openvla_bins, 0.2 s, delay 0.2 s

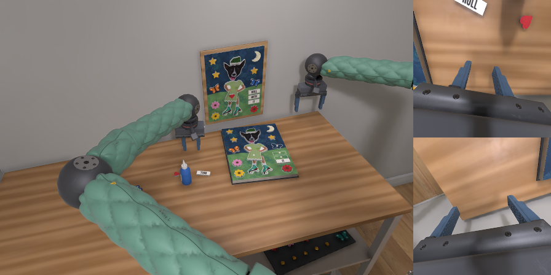R 457 -135 1317, 7 78 63, -99 11 -3, 99. L -61 39 1195, 4 73 68, -100 5 0, 44. Base. Camera 835, -7 -78 -63

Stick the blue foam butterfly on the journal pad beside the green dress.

128 128 128 128 128 128 229 98 145 110 127 142 139 102 128 128 128
